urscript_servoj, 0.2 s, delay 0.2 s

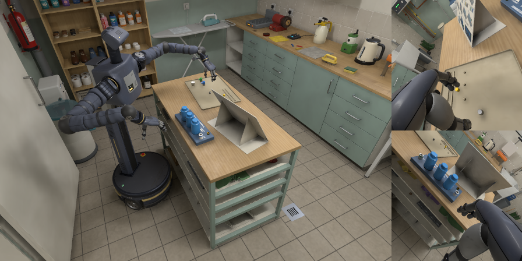R joints 125 89 -115 111 115 -68 -36, 431 -363 1094, 1 0 -100, 56 83 0, 96, tips 15 -12 123, 21 106 124, 4 106 125, -13 107 122, -28 104 102. L joints 71 81 -73 83 108 -56 -35, 530 492 1003, 0 0 -100, -87 50 0, 68, tips 15 -5 125, 24 -88 126, 6 -89 126, -10 -40 66, -21 -39 59. Torso joints 729. Base. Camera 994 -1260 1930, -26 73 -63, 96 29 -5
servoj([2.1848, 1.5555, -2.0050, 1.9390, 2.0088, -1.1930, -0.6260]) # right
rq_move(0) # right
set_thumb([0.015, -0.012, 0.123]) # right
set_index([0.021, 0.106, 0.124]) # right
set_middle([0.004, 0.106, 0.125]) # right
set_ring([-0.013, 0.107, 0.122]) # right
set_little([-0.028, 0.104, 0.102]) # right
servoj([1.2387, 1.4156, -1.2778, 1.4549, 1.8790, -0.9764, -0.6063]) # left
rq_move(73) # left
set_thumb([0.015, -0.005, 0.125]) # left
set_index([0.024, -0.088, 0.126]) # left
set_middle([0.006, -0.089, 0.126]) # left
set_ring([-0.010, -0.040, 0.066]) # left
set_little([-0.021, -0.039, 0.059]) # left
set_torso([0.729])
set_base([0.000, 0.000, 0.0000])

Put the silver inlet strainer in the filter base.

servoj([2.1868, 1.5549, -2.0031, 1.9391, 2.0092, -1.1961, -0.6239]) # right
servoj([1.1863, 1.3748, -1.4545, 1.3790, 1.9889, -0.7718, -0.7549]) # left
rq_move(74) # left
set_torso([0.728])
set_base([0.000, 0.000, 0.0002])
